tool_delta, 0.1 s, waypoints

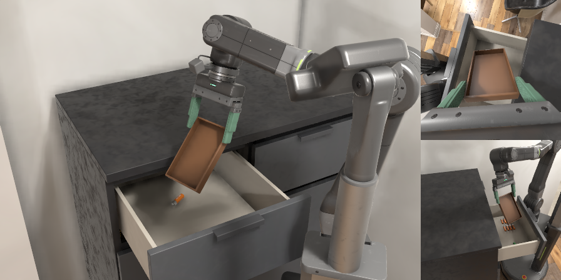R -6 540 983, -24 94 -26, -74 0 67, 100. Camera 841, 0 50 87, 100 1 0

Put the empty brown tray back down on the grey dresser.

R484513483499518503486
